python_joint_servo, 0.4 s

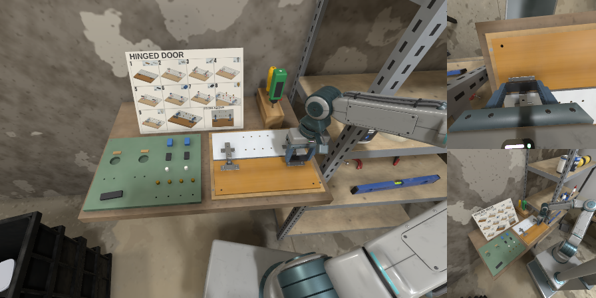R joints 67 52 89 123 -56 70 36, 451 -22 40, 0 0 -100, -24 97 1, 63. Torso joints 444. Base. Camera -1 162 586, 63 10 -77, 16 -99 0
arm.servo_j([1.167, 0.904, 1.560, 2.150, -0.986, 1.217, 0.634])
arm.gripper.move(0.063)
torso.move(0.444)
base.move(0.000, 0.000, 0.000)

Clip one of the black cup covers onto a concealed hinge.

arm.servo_j([1.160, 0.910, 1.539, 2.163, -1.003, 1.199, 0.644])
arm.gripper.move(0.053)
